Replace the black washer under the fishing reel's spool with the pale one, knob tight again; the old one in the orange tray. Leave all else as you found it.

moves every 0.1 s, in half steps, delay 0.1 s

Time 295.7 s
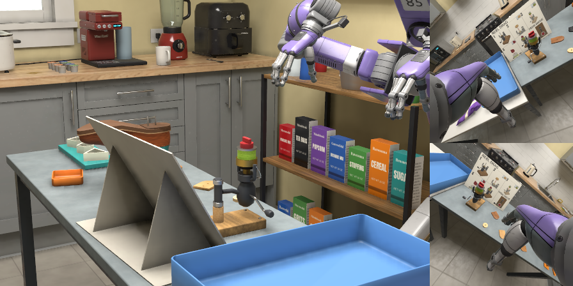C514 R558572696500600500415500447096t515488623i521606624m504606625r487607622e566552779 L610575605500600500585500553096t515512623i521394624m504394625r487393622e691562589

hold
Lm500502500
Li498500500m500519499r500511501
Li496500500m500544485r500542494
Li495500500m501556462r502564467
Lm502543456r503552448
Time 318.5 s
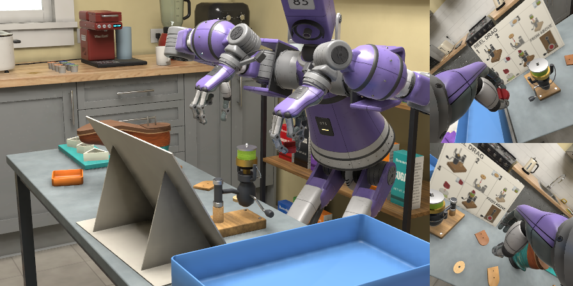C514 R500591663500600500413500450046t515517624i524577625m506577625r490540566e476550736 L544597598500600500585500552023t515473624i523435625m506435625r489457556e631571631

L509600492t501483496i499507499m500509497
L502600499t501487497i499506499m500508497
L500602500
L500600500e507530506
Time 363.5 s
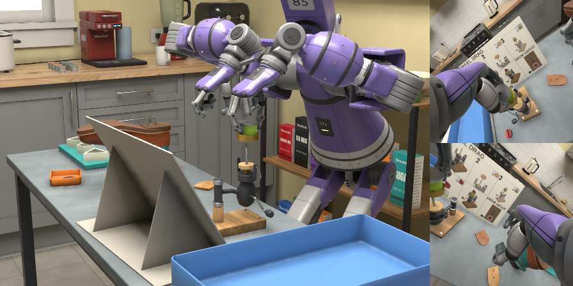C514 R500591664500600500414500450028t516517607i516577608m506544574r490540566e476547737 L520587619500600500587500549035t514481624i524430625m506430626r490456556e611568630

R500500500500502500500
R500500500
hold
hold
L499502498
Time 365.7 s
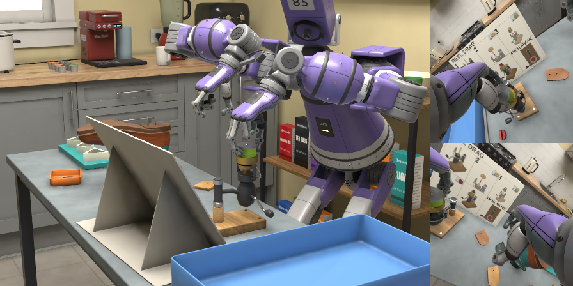C514 R500591664500600500413500450028t516517607i516577608m506544574r490540566e476548737 L520600619500600500587500549035t514481624i524430625m506430626r490456556e613574629

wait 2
Lt501487498i499506499m500507498
L500500500t500496499i500502499m500503499
Lt500501500i500499500m500499500
Lt500501500
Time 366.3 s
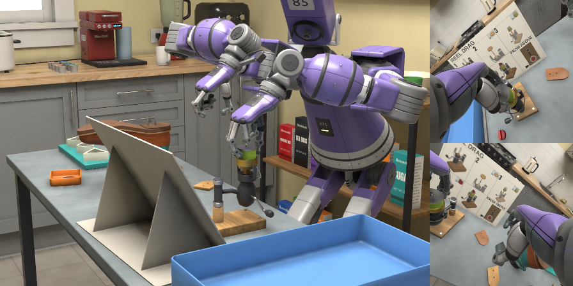C514 R500591664500600500413500450028t516517607i516577608m506544574r490540566e476548737 L520602619500600500587500549036t514481624i523430625m506430626r490456556e614574629

Lt500501500i500498500m500498500
Lt500502500i500497500m500497500
Lt500505500i500494500m500492500r500501502
Lt500507500i500492501m500491500r500501505
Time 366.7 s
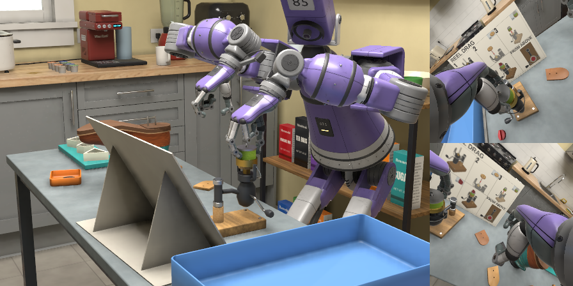C514 R500591664500600500413500450028t516517607i516577608m506544574r490540566e476548737 L520602619500600500587500549041t514483624i524427625m506428626r490456556e614574629

Lt500504500r500501505
Lt501501500i500496500r500501505
Lr500501505
Lr500501504
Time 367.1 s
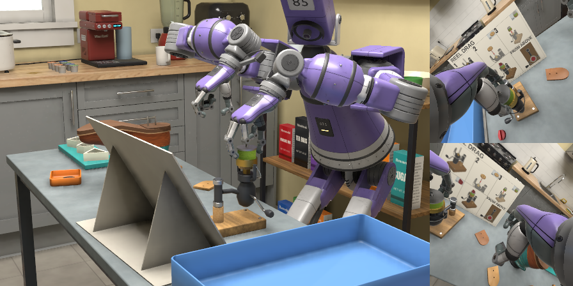C514 R500591664500600500413500450028t516517607i516577608m506544574r490540566e476548737 L520602619500600500587500549054t514489624i524420626m506419626r490458561e614574629

L500498500r500501503
L500482500r500501502
L500462500
L500446500
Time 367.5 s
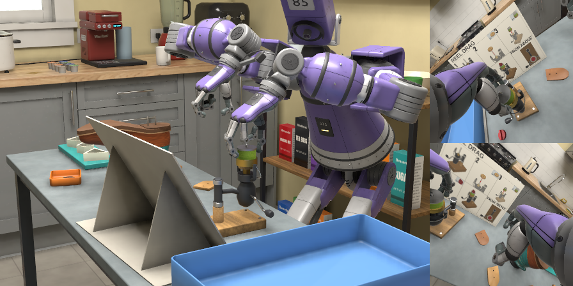C514 R500591664500600500413500450028t516517607i516577608m506544574r490540566e476548737 L520600619500600500587500549054t515488624i524419625m506419626r490459565e613574629

L502438499
L514448487
L528462475500502500500
L544480460500504500500
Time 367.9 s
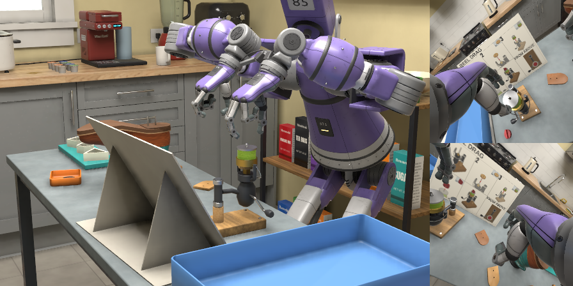C514 R500591664500600500413500451028t516517607i516577608m506544574r490540566e476548737 L521588618500600500587500549054t515488625i524419625m506419626r490460566e612569630

L554496449
L566504440500504500500e557502502
L573512432500504500500
L569536436500504500500
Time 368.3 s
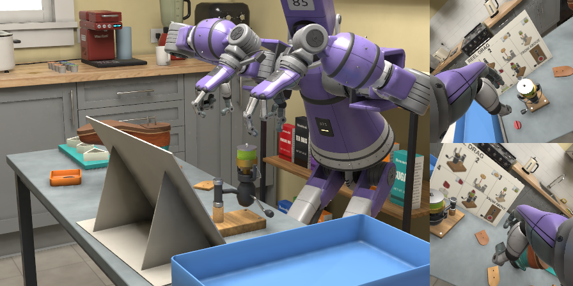C514 R500591664500600500413500450028t516517607i516577608m506544574r490540566e476548737 L533586607500600500588500547054t515488625i524419625m506419626r490460566e622569630

L558564447500504500500
L534584468
L517600484
L507608495
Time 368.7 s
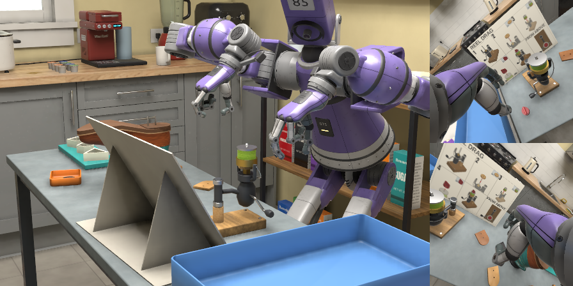C514 R500591664500600500413500450028t516517607i516577608m506544574r490540566e476548737 L545599596500600500590500545054t515488625i524419625m506419626r490460566e632575631

L502606499e516532506
L498604501e511528506
L498594501
L500576500
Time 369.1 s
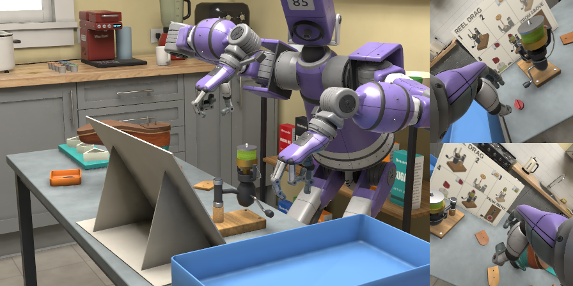C514 R500591664500600500413500450028t516517607i516577608m506544574r490540566e476547737 L545622595500600500590500545054t515488625i524419625m506419626r490460566e636582633

L500554500
L500526500
hold
hold
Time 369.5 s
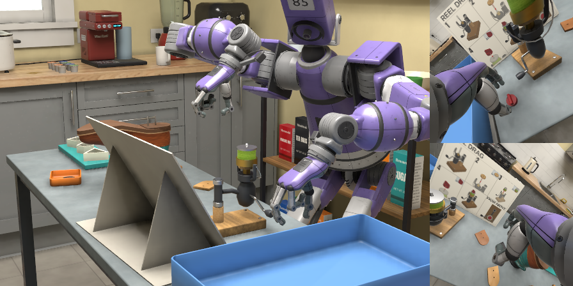C514 R500591664500600500413500450028t516517607i516577608m506544574r490540566e476548737 L546634595500600500589500545054t515488625i524419625m506419626r490460566e637587633

hold
Li500499500m500501499
Lt500506501i498493502m499511495
Lt500514501i495484501m499527481
Lt500521499i494480499m500534463
Lt500518498i494484497m501526459
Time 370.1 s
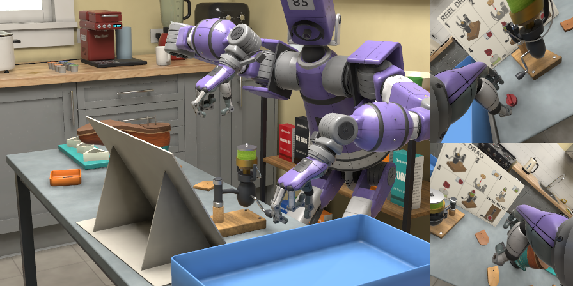C514 R500591664500600500413500450028t516517607i516577608m506544574r490540566e476548737 L546634595500600500589500545058t515494625i522411627m505431619r490460566e637587633

Li496491497
hold
Lm500501494
Lt500501500m500499495
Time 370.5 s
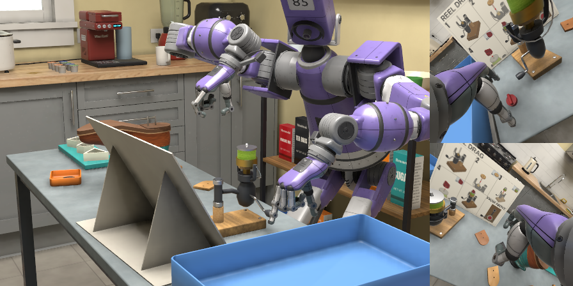C514 R500591664500600500413500450028t516517607i516577608m506544574r490540566e476548737 L546634595500600500589500545069t515511623i516397625m506457579r490460566e637587633

hold
hold
L500506500t500498500i499501500
L500510500t500493501i499507500
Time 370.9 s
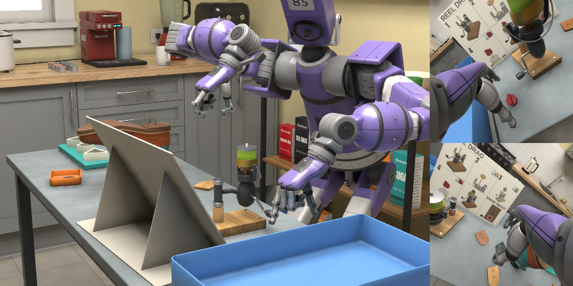C514 R500591664500600500413500450028t516517607i516577608m506544574r490540566e476548737 L546634595500600500589500545070t515512623i516398625m506456574r490460566e637587633

L500514500500502500500t500487501i500511500
L500514500t500486501
L500514500i500509500
L500512500i500512500
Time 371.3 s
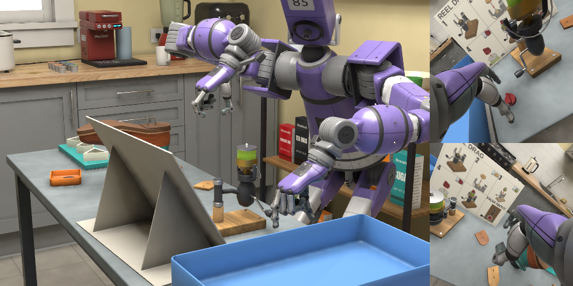C514 R500591664500600500413500450028t516517607i516577608m506544574r490540566e476548737 L546637595500600500590500544053t515501625i515409625m506456574r490460566e636588634

L498512501t500498498i500512500
L500514500t500493500i500510500
L500516500t500488500
L500516500t500488500i500503500
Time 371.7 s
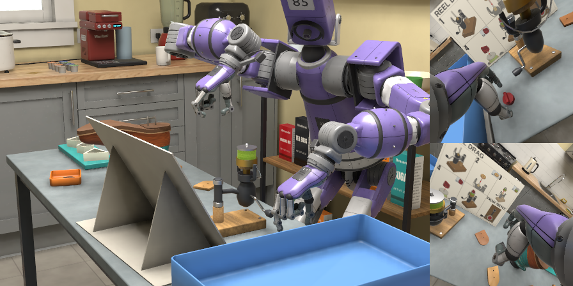C514 R500591664500600500413500450028t516517607i516577608m506544574r490540566e476548737 L545639595500600500590500544040t515494624i515422626m506456574r490460566e636589634

L500518500t500501500i500502500
L500520500t500498500i500507499m500500499r500500499
L500514500i500501500m500501500r500500501
Lt500495500i500499500m500500501r500500501
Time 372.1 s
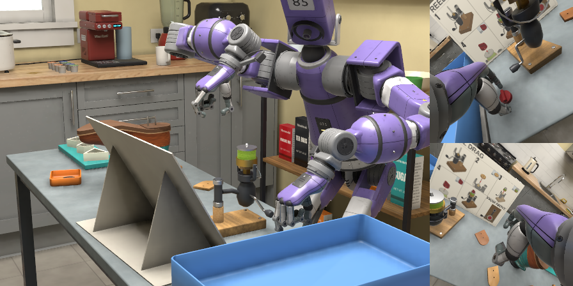C514 R500591664500600500413500450028t516517607i516577608m506544574r490540566e476548737 L545643595500600500590500544031t515487625i515426626m506456574r490460566e636590634

Lt500498500i500499500m500500501r500500501
Lt500497500i500499500
Lt500497500i500503500
Lt500495500i500505500
Lt500495500
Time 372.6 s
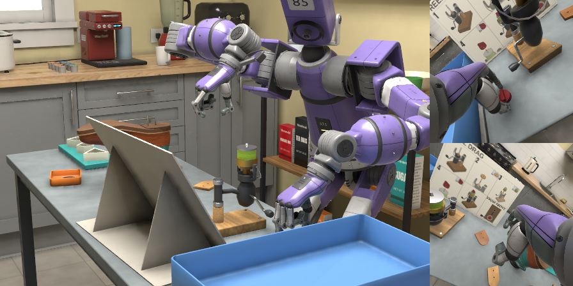C514 R500591664500600500413500450028t516517607i516577608m506544574r490540566e476548737 L545644595500600500590500544026t515482625i515426625m506456574r490460567e636591634

Lt500495500i500505500
Lt500495500i500505500
Lt499495500i499505500
Lt500499500i500501500
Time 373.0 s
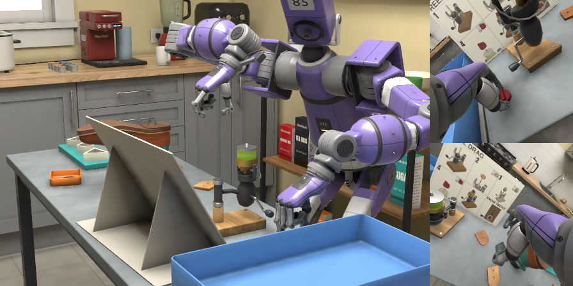C514 R500591664500600500413500450028t516517607i516577608m506544574r490540566e476548737 L545644595500600500590500544018t516477625i516432626m506456574r490460567e636591634

Lt500494498i501506498m500500499r500500498
Lt501488497i502512497m500500497r500500497
Lt501485496i502514496
Lm500500497r500500497
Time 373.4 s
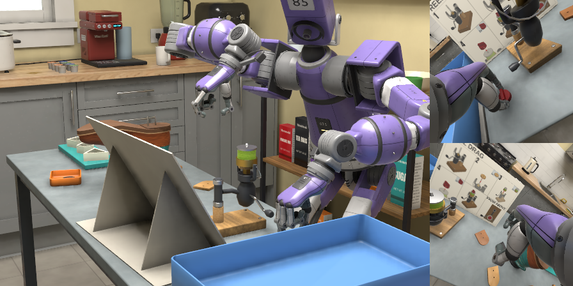C514 R500591664500600500413500450028t516517607i516577608m506544574r490540566e476548737 L545644595500600500590500544015t515475624i516434625m506456573r490460564e636591634

Lt501485496i501514496m500500497r500500497
Lt501490498i500509498m500500497
Lm500500497r500500497
Lm500500497
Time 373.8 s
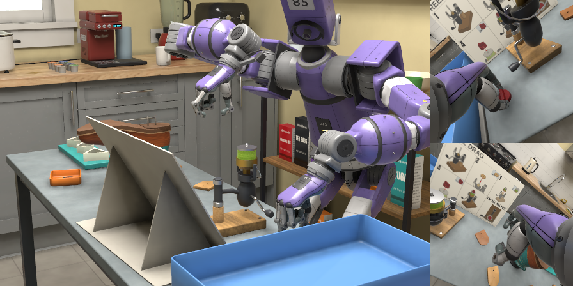C514 R500591664500600500413500450028t516517607i516577608m506544574r490540566e476548737 L545644595500600500590500544015t515475624i515434625m506456569r490460561e636591634

L500500500i502510497m500500497r500499497
L500490500t501494499i501506498m500500497r500499497
L500476500r500499498
L500460500m500499499r500499499
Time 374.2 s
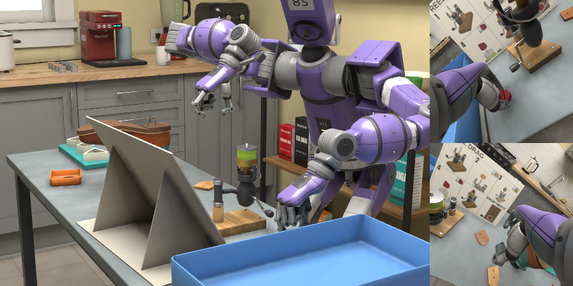C514 R500591664500600500413500450028t516517607i516577608m506544574r490540566e476548737 L545642595500600500590500544015t515475624i515434625m506456565r490459558e636590634

L500446500r500499500
L500426500e502468495
L500408500
L500396500
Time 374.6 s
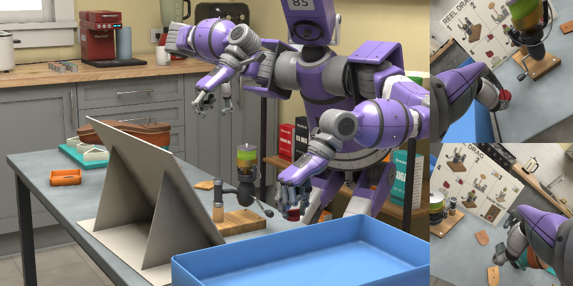C514 R500591664500600500413500450028t516517607i516577608m506544574r490540566e476547737 L545629595500600500590501544016t515475624i515434625m506455565r490458557e637586633

L500394500
L500398500
L498396501
L491400508502498499500e475458493
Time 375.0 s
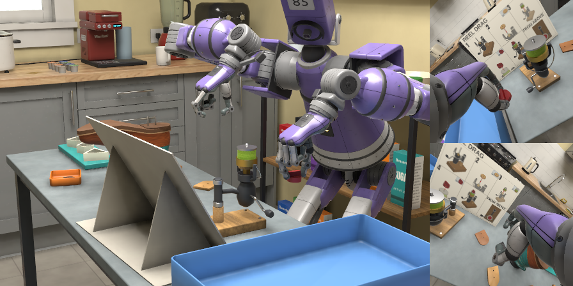C514 R500591664500600500413500450028t516517607i516577608m506544574r490540566e477547737 L546606595499600500590501544016t515475624i515434625m506455565r490458557e635579632

L478404520500492500500r500500501
L456432540499484498500
L438458559499478498500
L428480567500476500500t501492499i501507499
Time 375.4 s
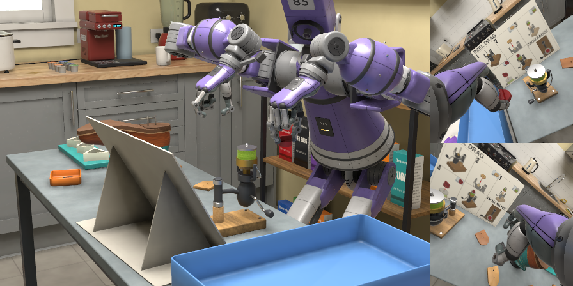C514 R500591664500600500413500450028t516517607i516577608m506544574r490540566e477547737 L539588602500600500586500551016t515475624i515434625m506455565r490458558e628570630

L427496568500474500500t501491498i501508498r500500499e438482498
L436504560500476500500t501489498i501510498m500500499
L447508550500482500500t501489497i502512497r500499498
L464520533500488500500t501487497i502513497
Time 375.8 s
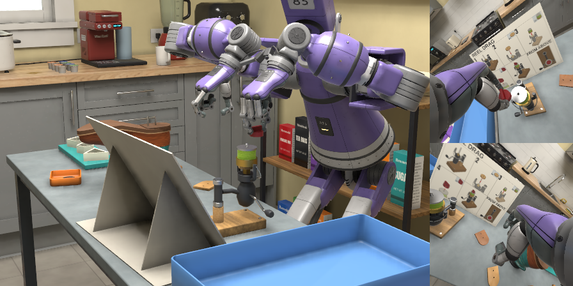C514 R500591664500600500413500451028t516517607i516577608m506544574r490540566e477547737 L524587615500600500575500566015t515475624i515434625m506455564r490458557e614567630

L481526517t501486496i502514496m500500499
L494518507
hold
hold
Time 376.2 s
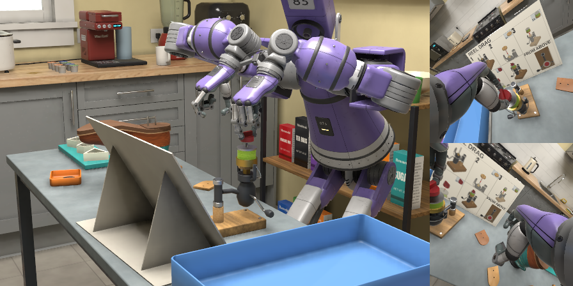C514 R500591664500600500413500450028t516517607i516577608m506544574r490540566e477547737 L520591619500600500572500569015t515474624i515434625m507455563r490457556e609568630

L498504496
L498508494500498500500
L498508496
L500508500
L500508500
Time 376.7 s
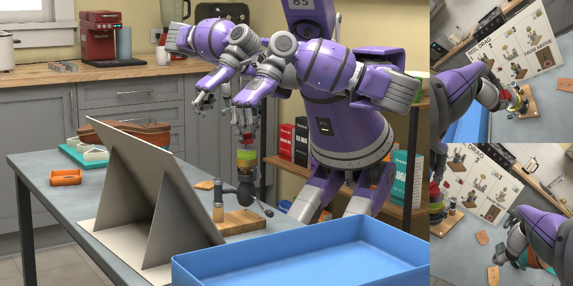C514 R500591664500600500413500450028t516517607i516577608m506544574r490540566e477547737 L520592618500600500572500570014t515474624i515434625m507455563r490457556e609569630

L500508500
hold
hold
hold
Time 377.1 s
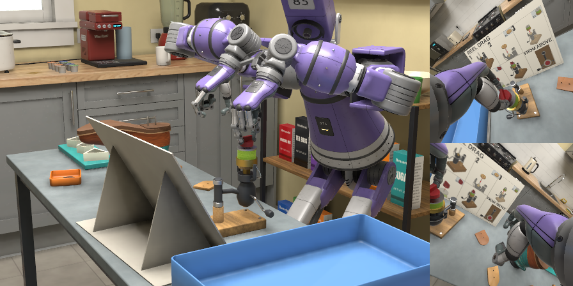C514 R500591664500600500413500450028t516517607i516577608m506544574r490540566e477547737 L520594618500600500572500570015t515475624i515435625m507455563r490457556e609569630

L500502500
L500502500500504500500
L500502500500516500500
L500502500500530500500
L498502501500536500500
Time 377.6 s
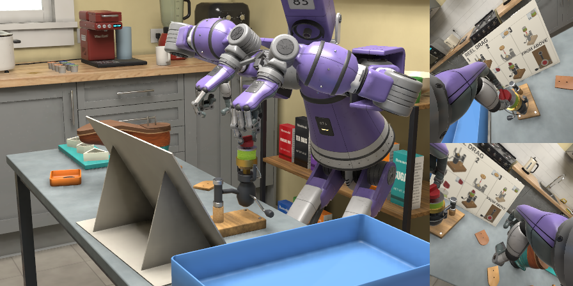C514 R500591664500600500413500450028t516517607i516577608m506544574r490540566e477547737 L520594618500600500577500563014t515475624i515434625m507455563r490457556e610570630

L498502501500536500500
L498502501500536500500
L500502500502538499500
L500502500503536501500e506502500
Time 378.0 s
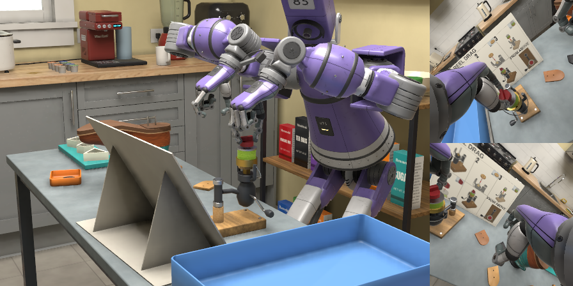C514 R500591664500600500413500450028t516517607i516577608m506544574r490540566e476547737 L520594618500600499592500540015t515475624i515435625m507455563r490457556e612572630

L498502501501534502500
L500502500500522500500
hold
hold
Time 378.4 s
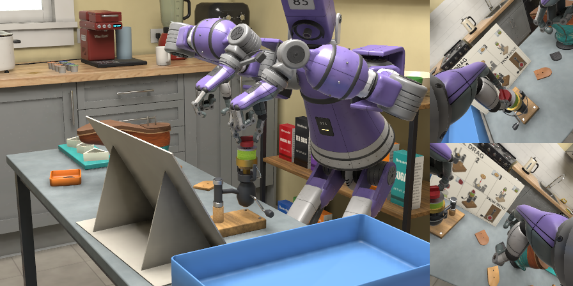C514 R500591664500600500413500450028t516517607i516577608m506544574r490540566e476547737 L520594618500600500598500520014t515475624i515435625m507455563r490457556e613572629

hold
Lt500493499i501507499
Lt500501500i500501500
Li500499500
Lt500502500i500499500
Lt500502500i500498500
Lt500503500i500497500
Lt500505500i500493500m500501504r500502504
Lt500504500m500501507r500501505
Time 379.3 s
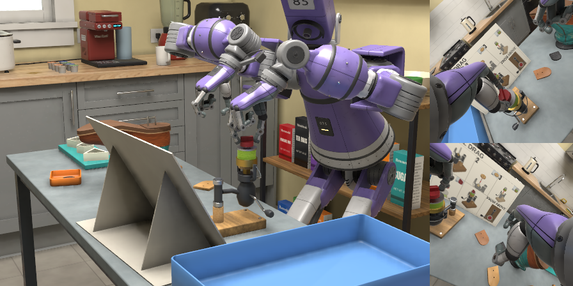C514 R500591664500600500413500450028t516517607i516577608m506544574r490540566e477547737 L520594618500600500598500520019t515478624i515432625m507455563r490457556e613572629

Lt500501500m500501508r500501505
Lm500500506r500501505
L506496493m500500504r500501504
L517490480m500500503r500501504
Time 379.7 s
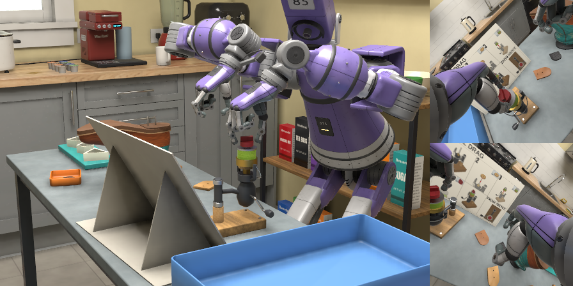C514 R500591664500600500413500450028t516517607i516577608m506544574r490540566e477547737 L520594618500600500598500520025t515481624i515426625m507457571r490458562e613572629

L529488481
R500500500 L532492498
L519496509
L499498513500498500500
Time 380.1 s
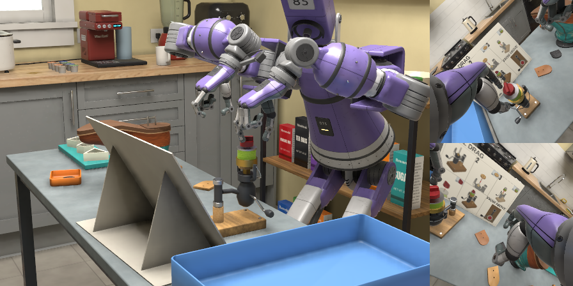C514 R500591664500600500413500450028t516517607i516577608m506544574r490540566e476547737 L525592616500600500598500520024t515480624i515425625m507457574r490459566e617572629

L489500515
L490500517
L494500522500498500500
L498500527i501500500
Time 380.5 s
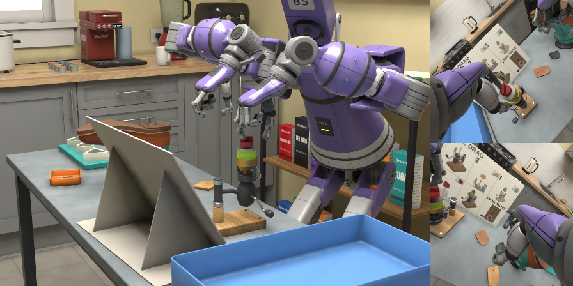C514 R500591663500600500413500450028t516517607i516577608m506544574r490540566e476547737 L524592619500600500598500522024t515480624i514426625m507457574r490459566e617572629

L506500526500498500500
L515502520i502503500
L521502513502498499500i501504500
L525500502i501505499
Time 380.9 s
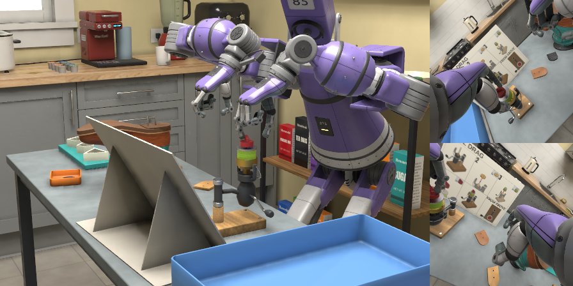C514 R500591664500600500413500451028t516517607i516577608m506544574r490540566e476547737 L525592623499600499597501523026t515480624i515422626m507457574r490459566e618572629

L523500493500498500500i500506499
L519500483i500506499
L511500476500498500500i500505500
L504500472500496500500e500492500
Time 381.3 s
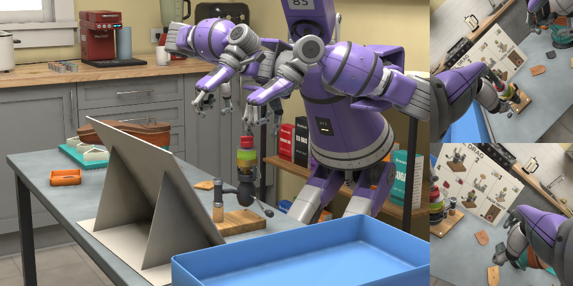C514 R500591664500600500413500450028t516517607i516577608m506544574r490540566e476547737 L530592623500600500597500525024t515480624i516426625m507457574r490459566e623573630

L494500474
L485500480500496500500i499498500
L478502490i499496500
L475502497i498495501
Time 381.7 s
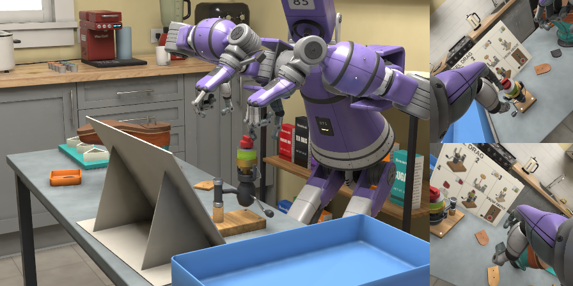C514 R500591664500600500413500450028t516517607i516577608m506544574r490540566e476547737 L529592618500600500596500527021t515480624i516431625m507457574r490459566e621572630

L475502508500498500500i498493501
L479502517500496500500i499492501
L485500526i500493501
L495500530500498500500i500493500
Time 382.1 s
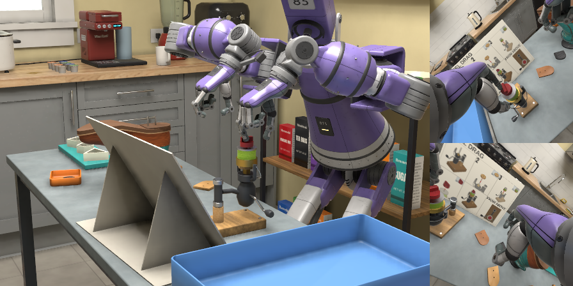C514 R500591663500600500413500450028t516517607i516577608m506544574r490540566e476547737 L525592618500600500596500529022t515480624i514429625m507457574r490459566e617572629

L504500529i501497500
L512500523500498500500i501500500
L519500514i502503500
L524500505500498500500i501506500
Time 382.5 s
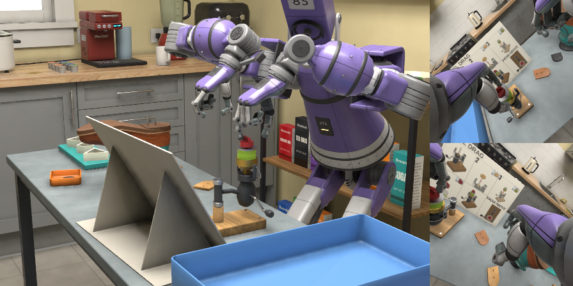C514 R500591664500600500413500451028t516517607i516577608m506544574r490540566e476547737 L525592624500600500595500531027t515480624i514419626m507457574r490459566e618572629

L524500496i501507500
L522500486500498500500i501509500
L515500479i500509499
L507500471499496498500i500508499
